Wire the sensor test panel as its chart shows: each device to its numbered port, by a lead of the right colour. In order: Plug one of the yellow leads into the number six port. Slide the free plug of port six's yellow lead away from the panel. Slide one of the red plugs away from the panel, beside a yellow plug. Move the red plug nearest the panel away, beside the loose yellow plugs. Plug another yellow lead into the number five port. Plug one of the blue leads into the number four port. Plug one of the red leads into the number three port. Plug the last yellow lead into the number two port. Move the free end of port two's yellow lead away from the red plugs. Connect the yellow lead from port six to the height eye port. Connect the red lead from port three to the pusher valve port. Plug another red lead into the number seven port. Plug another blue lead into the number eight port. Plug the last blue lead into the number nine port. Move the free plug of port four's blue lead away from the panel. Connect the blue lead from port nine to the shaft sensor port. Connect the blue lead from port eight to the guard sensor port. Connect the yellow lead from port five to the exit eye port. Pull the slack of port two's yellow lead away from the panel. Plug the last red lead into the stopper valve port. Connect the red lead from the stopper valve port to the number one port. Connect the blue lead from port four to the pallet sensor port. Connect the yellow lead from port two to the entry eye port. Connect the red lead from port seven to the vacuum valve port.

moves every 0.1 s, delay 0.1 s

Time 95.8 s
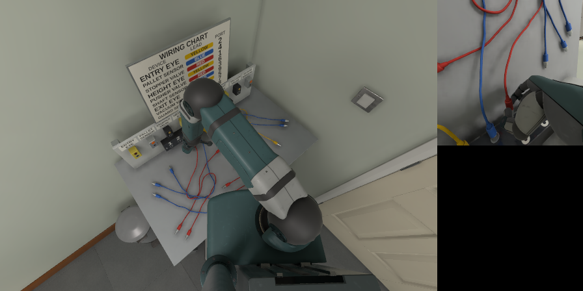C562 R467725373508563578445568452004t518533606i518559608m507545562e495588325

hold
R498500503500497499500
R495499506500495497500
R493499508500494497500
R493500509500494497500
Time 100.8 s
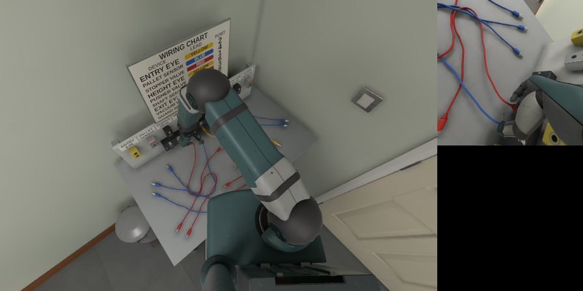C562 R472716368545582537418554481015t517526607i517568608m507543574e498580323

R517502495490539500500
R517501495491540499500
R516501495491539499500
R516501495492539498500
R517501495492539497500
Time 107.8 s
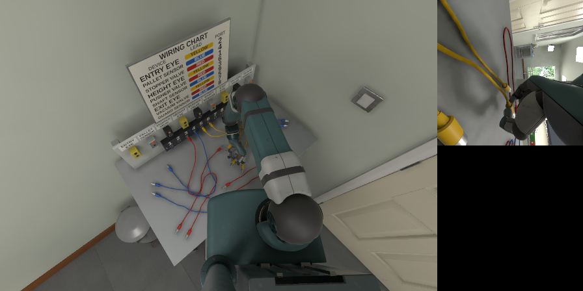C562 R523731344464578448578495438003t518533606i518559608m507544564e527611345

R503493508503493514500m500501499
R504489512505488520500
R505487514506485524500
R505486516507482525500
R506486517508480525500
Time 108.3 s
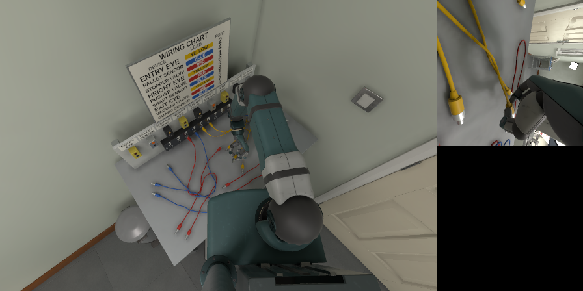C562 R524725349450567445585526455004t518533606i518559608m507545563e531604345

R506485517509478524500t500504498i501494496
R505485517510476523500t500505498i501493496
R505486517510475522500t500506497i502492495
R504487517510474520500t500507497i502491495
R503488517510473518500t500508496i502490494
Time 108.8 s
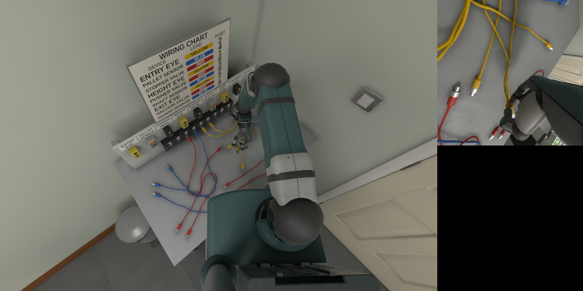C562 R527717358450555433575566499003t518533606i519559608m507545563e537593344

R503488516510473517500
R502490515510472515500t500509496i502489494
R501491516510471514500
R500492516510470512500
R500491516510469511500
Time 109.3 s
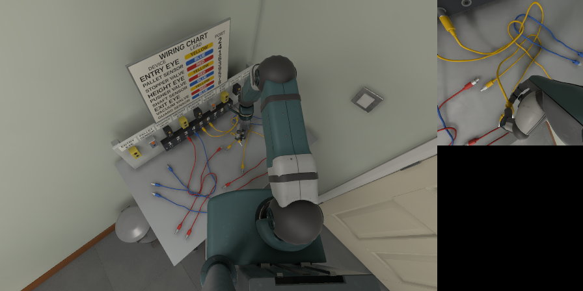C562 R529712365470556423546579540003t518534606i519559608m507545563e539586342

R500491515510469510500
R500491515510469509500
R500492515510468508500
R499491515510468506500
R499491514511468505500
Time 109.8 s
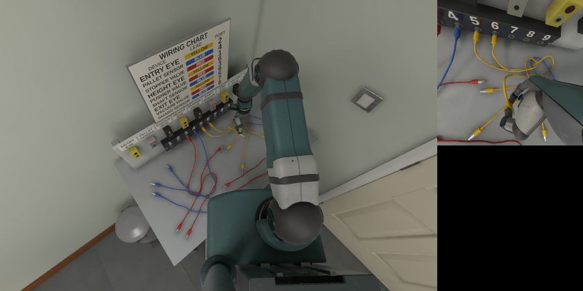C562 R530708375507570429493572569003t517534606i520559608m507545563e538581340

R499492512511467504500
R497494510510467503500
R496495507510467502500t501507497i501490494
R495497503511467501500t500504499i500493496
R493498501511468500500t500503499
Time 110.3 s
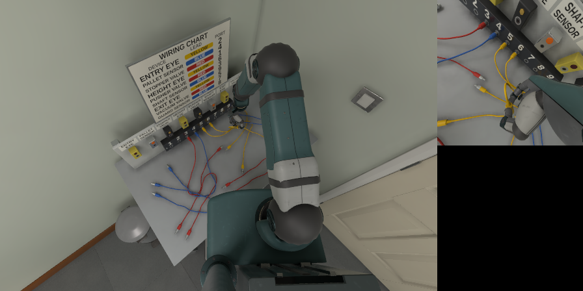C562 R530705381539582458447557563003t518534606i520559608m507545563e535574337

R493499499511468499500
R493500499511468497500
R493500499511468496500
R492500498511468495500
R489501495511468495500
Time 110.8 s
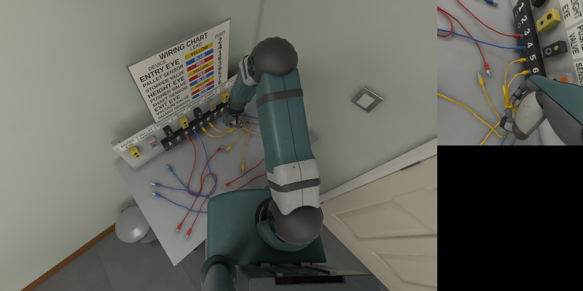C562 R527705383554584500421550536003t518533606i518559608m507545563e531569333

R485502492511469494500
R478504488511470494500
R470506482510470495500
R464509477510470495500
R460510474509471495500
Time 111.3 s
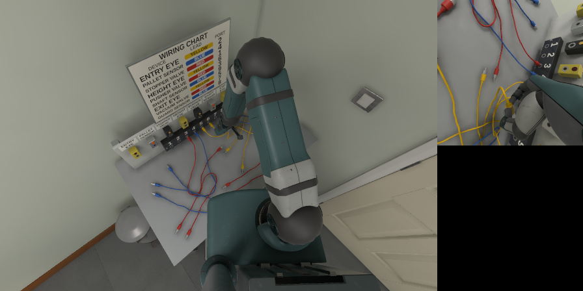C562 R515706379546573551417556495003t518533606i518558608m507545563e524567330

R456511473508472496500
R454513474507474497500t500504498
R451514476505478498500t500505498i502492496
R448515478503481499500t500506497i502491495
R446515480501484500500t500507497i501490494
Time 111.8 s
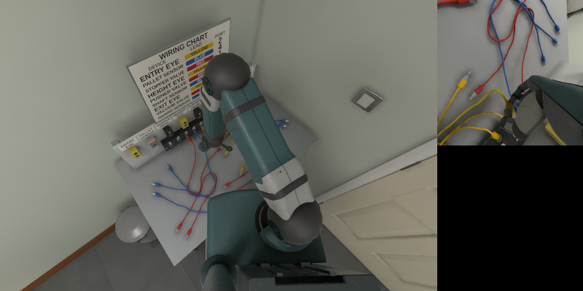C562 R490713367520562576430564467003t518533606i519558608m507545563e507572326

R447516481500487500500t500508496i501489493
R451516486500490501500t501509496
R457515492500492501500
R466513499500495500500
R475511505500497500500
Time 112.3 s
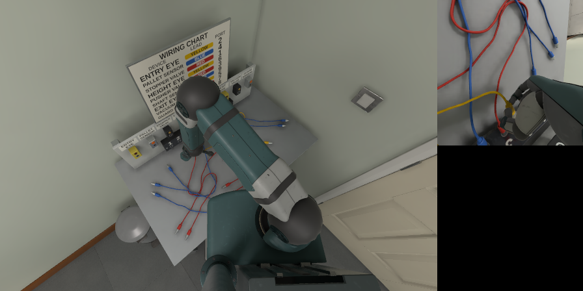C562 R467720361505561579438564455003t517533606i518558608m507545563e492582320

R483508508
R489505508
R494502505
Rt500506498i502491495
Rt500505498i501492495
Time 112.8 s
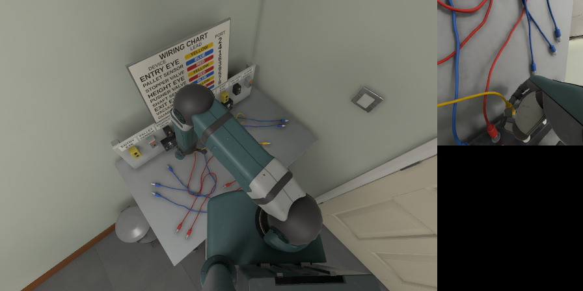C562 R458724365503561579439564453003t517533606i518558608m507545563e489587320

Rt500503499i501494496
hold
hold
hold
hold
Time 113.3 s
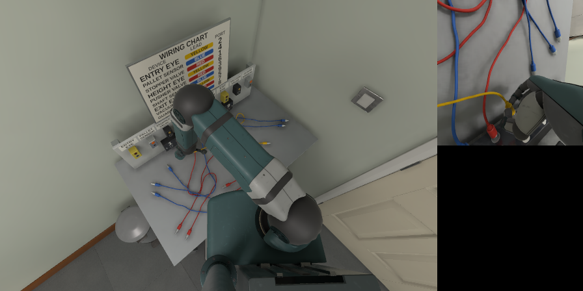C562 R458724365503561579439564453003t517533607i518558608m507545563e489587320

hold
hold
hold
hold
hold
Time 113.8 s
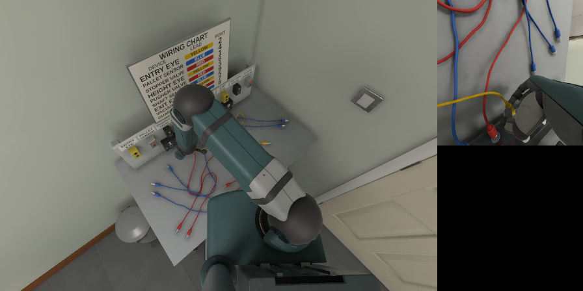C562 R458724365503561579439564453003t517533607i518558608m507545563e489587320

hold
hold
hold
hold
hold
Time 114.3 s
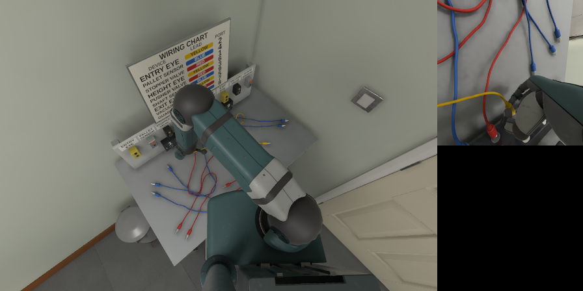C562 R458724365503561579439564453003t517533607i518558608m507545563e489587320

hold
hold
hold
hold
hold
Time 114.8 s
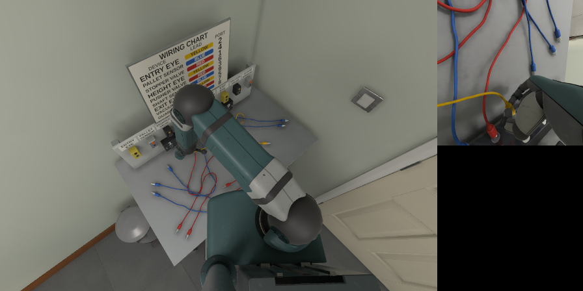C562 R458724365503561579439564453003t517533607i518558608m507545563e489587320

hold
hold
hold
hold
hold
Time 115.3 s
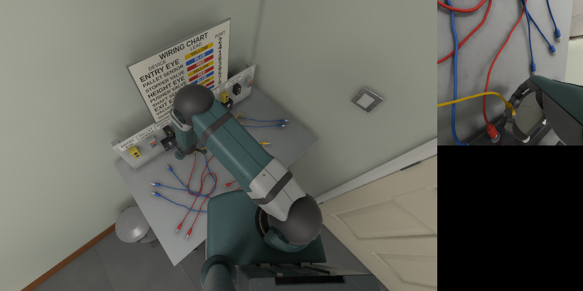C562 R458724365503561579439564453003t517533607i518558608m507545563e489587320

hold
hold
hold
hold
hold
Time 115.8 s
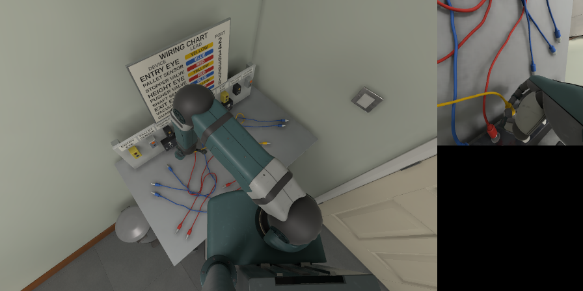C562 R458724365503561579439564453003t517533607i518558608m507545563e489587320

hold
hold
hold
hold
hold
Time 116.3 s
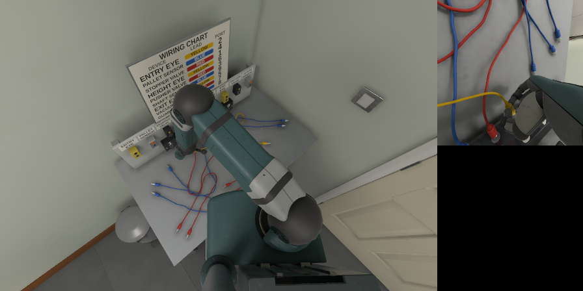C562 R458724365503561579439564453003t517533607i518558608m507545563e489587320

hold
hold
hold
hold
hold
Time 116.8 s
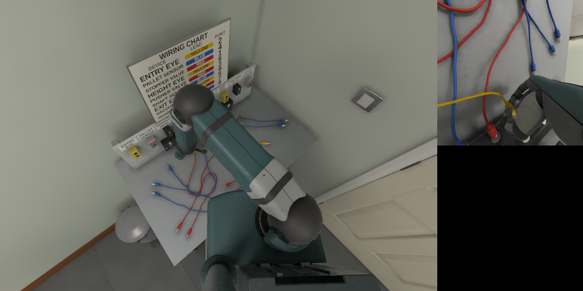C562 R458724365503561579439564453003t517533607i518558608m507545563e489587320

hold
hold
hold
hold
hold
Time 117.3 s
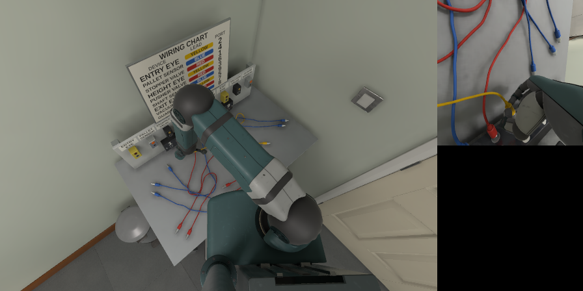C562 R458724365503561579439564453003t517533607i518558608m507545563e489587320

hold
hold
hold
hold
hold
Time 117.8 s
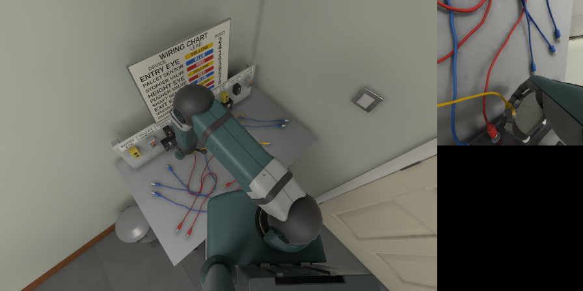C562 R458724365503561579439564453003t517533607i518558608m507545563e489587320

hold
hold
hold
hold
hold
hold
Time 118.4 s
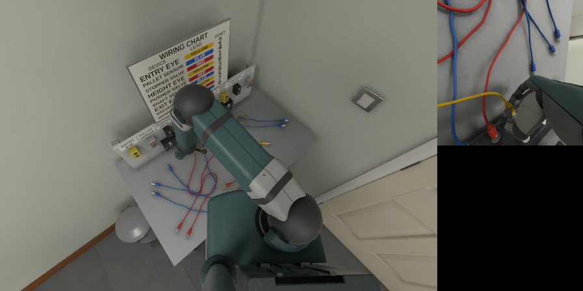C562 R458724365503561579439564453003t517533607i518558608m507545563e489587320

R499500500499501500500
R498500502495503498500
R496500503490506495500
R495499505488508494500
R494499505489508494500
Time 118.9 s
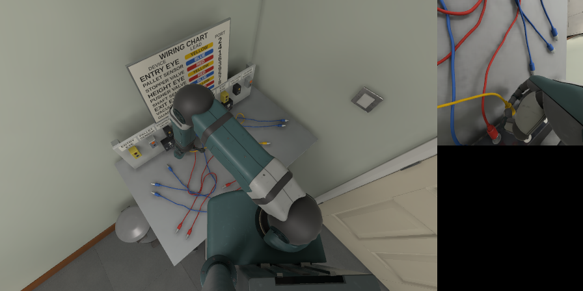C562 R458725365507565576439563452003t517533607i518558608m507545563e489587320

R495499505493505496500t500505498
R495500505t500504498i501495498
R495500506t500505497i501494497
R495499506t500504498
Rt500505498
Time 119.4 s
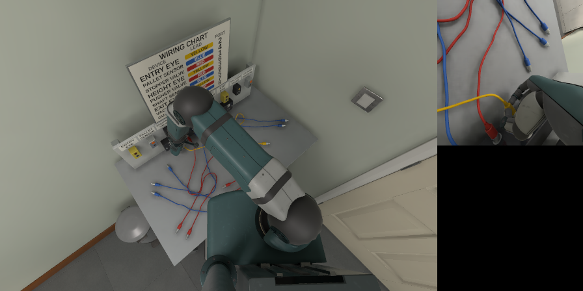C562 R455725367519573566439561449003t517533607i518558608m507545563e489590321

Rt500506497i502492496
Rt500507497
Rt500508496i502491495
Rt500509496i501490494
R499500501
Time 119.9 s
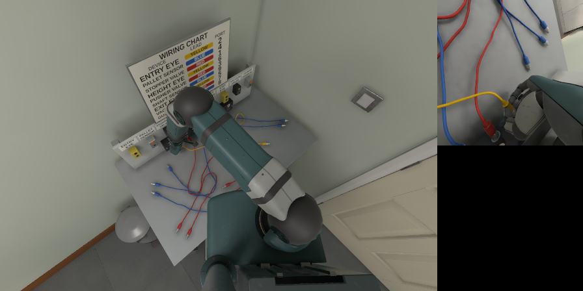C562 R455725368519573566439561449003t518533606i519558608m507545563e489590321

hold
R500499499
R502499497
R504500495t500508496
R505500494t500504498i501493496
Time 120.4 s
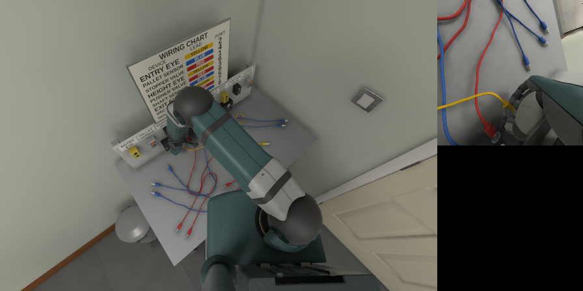C562 R455725368519573566439561449003t517533606i518558608m507545563e489589320

Rt500503498i501494497
hold
hold
hold
hold
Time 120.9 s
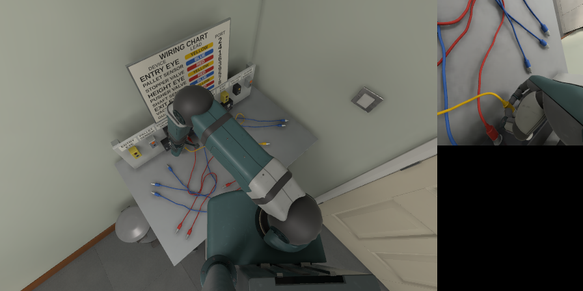C562 R456725366519573566439561449003t517533606i518558609m507545563e489588320

hold
hold
R503500493501503503500
R506501487503505506500
R507503484505508510500
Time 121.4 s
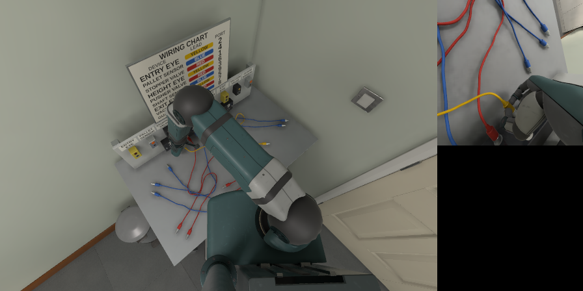C562 R457725365519573566437561451003t517533606i518558609m507545563e489588320

R506505484506511513500
R503506487507514518500t500504498i501494496
R501507490507516522500t500505498i501493495
R501507491507516524500t501506498i502492495
R501508491506515525500t501507497i502491494
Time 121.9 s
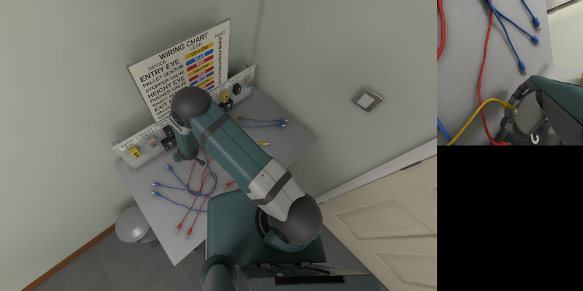C562 R459727358514570570414544473003t517533606i518558608m507545563e487589319

R501509492505514526500t501508496i502490494
R501510493504512525500t501509496i502489493
R501513495503509521500
R500515497502506516500
R500514499501503509500
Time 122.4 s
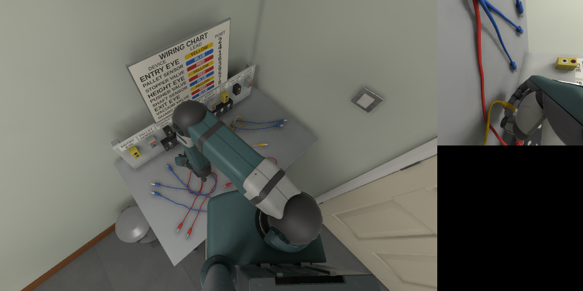C562 R459732355501568574400503499003t516534606i518558608m507545563e485604321

R500511500501501503500
R500503500
R500496500
R500490501501497495500
R500487503502494490500
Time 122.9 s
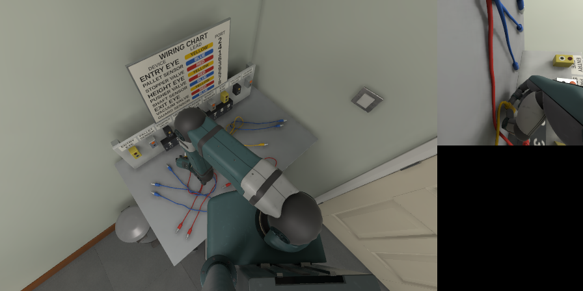C562 R459735354498567574400495502003t514534606i518558608m507545563e485610321

R500488504504490483500
R501491505504486477500
R501492506504484475500
R501491506503483475500
R501491506502481476500
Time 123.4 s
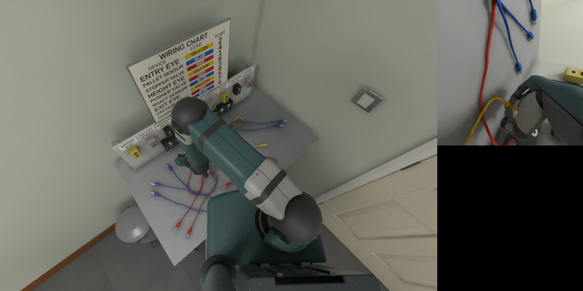C562 R459729356503561579406528482003t516534606i518558608m507545563e486597320

R500492507502481477500
R499493510501482480500
R498494513500485483500
R497496514499488487500
R496498514499492491500
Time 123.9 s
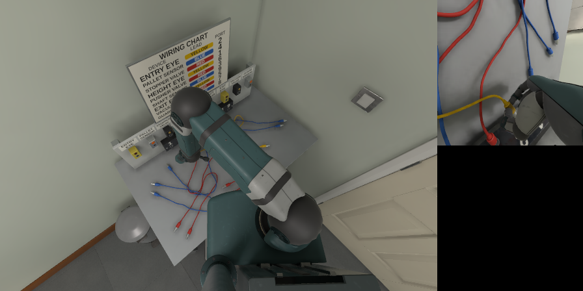C562 R458725361500558582434562457003t517533606i518558608m507545563e488588319

R498499509499496495500t502506498i502492495
R500500504t501503499i501494497
hold
R500500500
hold
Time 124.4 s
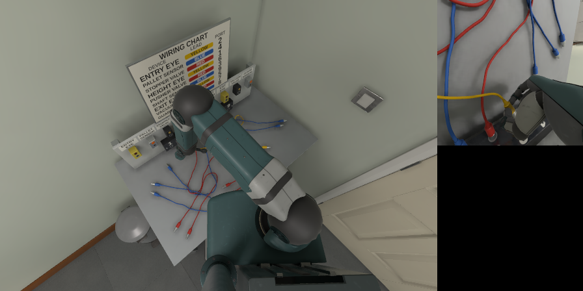C562 R457724365499559581444567451003t518533607i518558608m507545563e489588320

R500500500498501499500
R499500501495504498500
R498500502492508497500
R498500502489510496500
R498500502488512495500
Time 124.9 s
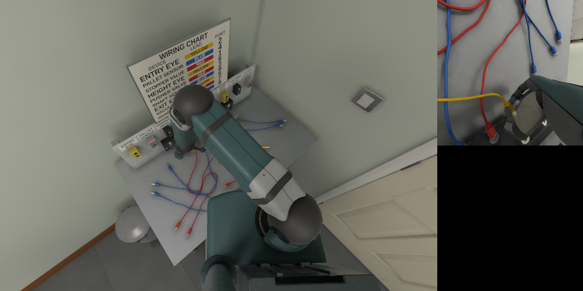C562 R457725365505564577442565450003t518533607i518558608m507545563e489588320

R497499502489512495500t500504498i501494496
R498499502490511495500
R498500502491510496500
R498500502494507497500
hold
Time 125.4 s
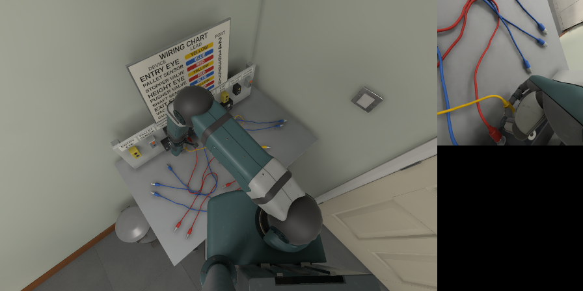C562 R457725366526576560437560450003t518533607i518558608m507545563e489590321

hold
R501500499500500500500
hold
R500500500
hold
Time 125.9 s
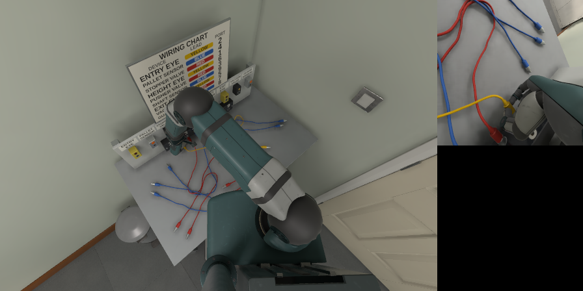C562 R457725366528577557437560451003t518533607i518558608m507545563e489590321

hold
hold
hold
hold
R499500502499497498500
R498500505499494497500
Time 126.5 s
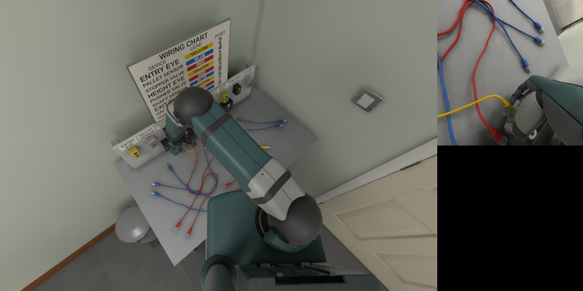C562 R457725366528577557437560450003t518533607i518558608m507545563e489590321

R496500506500495498500
R495499506
R496499506
R496499505
R497500504
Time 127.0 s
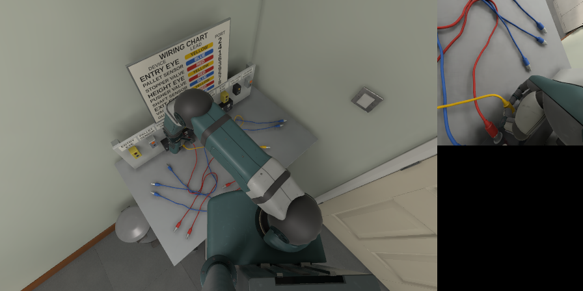C562 R455725369527577558442561446003t518533607i518558608m507545563e488592321

Rt499506498i501492496
Rt499507497i502492495
R498499502t499508496i502491494
Rt499509496i502490494
hold
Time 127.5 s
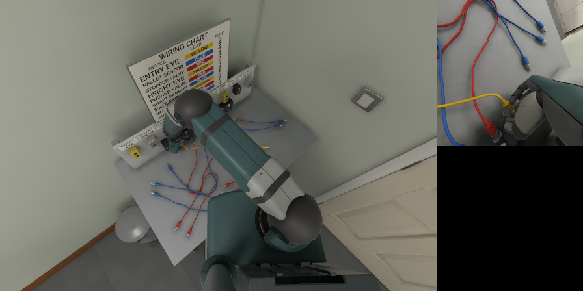C562 R454725369526577558442561446003t519533607i519558608m507545563e488593322

R498499502500500500500t500511494i503488492
R496497503t501518490i504482488m500500501
R494496503t501519489i504481487
Rt501520488
Ri504480486m500500499
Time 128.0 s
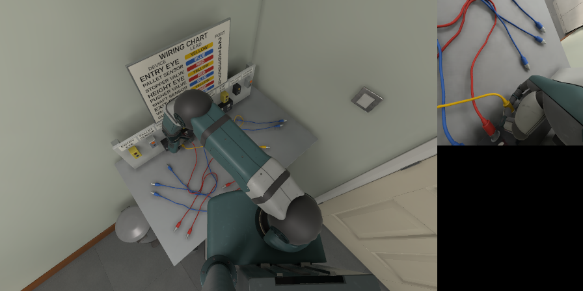C562 R454725369527577558442561446003t519533607i519557608m507545563e488593321

hold
R497498503
hold
hold
hold
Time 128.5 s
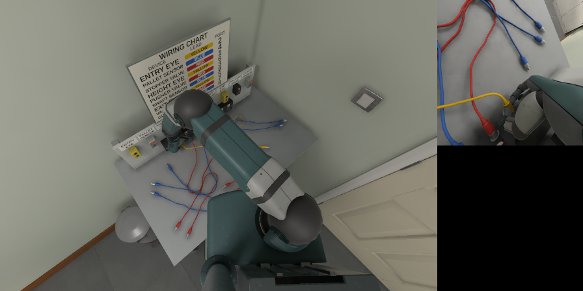C562 R453724369527577558442561446002t519534607i519557608m507545562e488593321

R498499502t499514492i502486491
Rt500504498i501495498
R499500501501499501500t500499500i500501500
R500501500503499502500t500496500i499504500
R501502499506498505500t499494501i499507500m500500501
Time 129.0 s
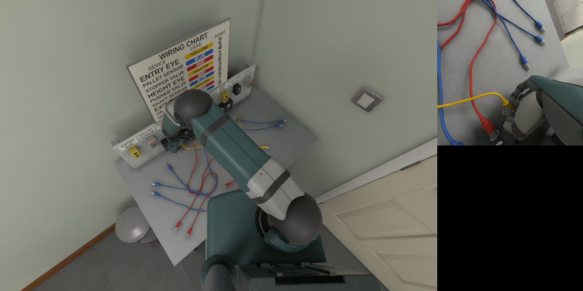C562 R453724369525576559442561446004t520532607i520558608m507545562e488593321

R502502499509497507500t498492500i498509499m500499505
R502503498511496509500t498496500i498506500m500498507
R502503498512496510500t499500499m500498507
R502503498511496508500m499500506
R502502499509497507500m499501505
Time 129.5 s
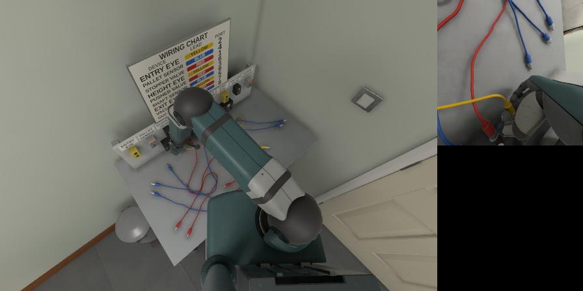C562 R454726369512568572437561453014t518526607i517567608m507543569e488590321

R501501500506498504500t499501500
R501500500
R501500500500500500500i500499500
R500500500
Rt501505500i501495500
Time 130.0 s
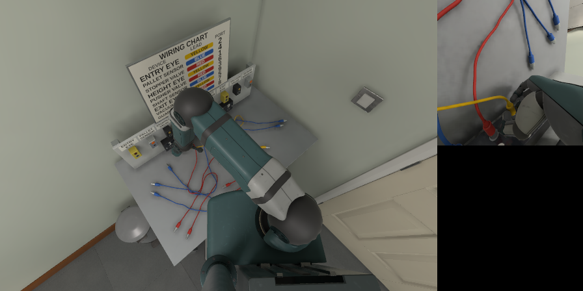C562 R454726369506562578434561456013t517527606i517567608m506543574e489591321

Ri501495500
Rt500504500i500494500
Rt499497500i500494500
Ri501494500
Ri501494499
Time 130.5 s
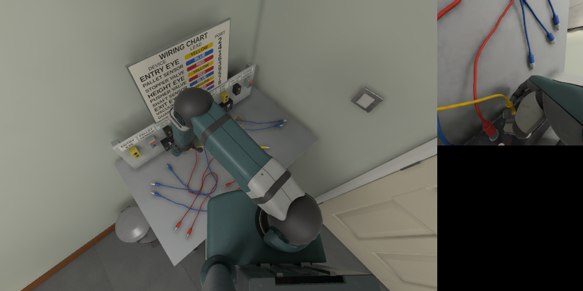C562 R454726369506563578434561456007t517529607i518560609m506543574e488591321

Ri501494500
Ri500495500
Rt501504499i501497498
Rt501511496i501493494m500500497
Rt502515493i503488491
